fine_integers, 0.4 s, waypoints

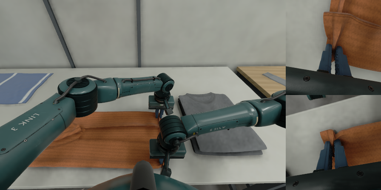R 297 -77 837, 0 0 -100, -1 100 0, 7. L 510 -79 838, 2 1 -100, 1 100 1, 8. Base. Head 0 42. Camera 112 0 1336, 74 0 -67, 0 -100 0
29716,-7692,83666,126,-31376,-14,690,51043,-7926,83805,122,31185,225,848,0,0,0,15,7342

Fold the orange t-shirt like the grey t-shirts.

29661,-7389,83922,115,-31333,-54,756,51073,-7671,84205,112,31208,291,729,-8,24,1,15,7355
